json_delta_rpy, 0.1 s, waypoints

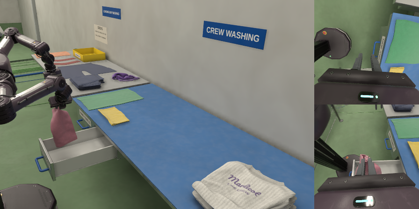R 317 -216 1017, 0 76 -64, 100 1 2, 8. L 417 192 991, 14 0 -99, 99 -2 14, 25. Base. Camera -20 -1670 1629, 53 75 -39, 82 -57 2

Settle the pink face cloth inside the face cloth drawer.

{"right": {"position": {"x": 2.4, "y": 35.9, "z": 31.7}, "rotation": {"roll": -2.7, "pitch": -0.2, "yaw": 0.1}, "grip": 0.06}, "left": {"position": {"x": -0.4, "y": 0.6, "z": 0.0}, "rotation": {"roll": -0.2, "pitch": 0.1, "yaw": -0.3}}, "base": {"forward": 0.6, "left": 0.0, "turn_left": 0.0}}
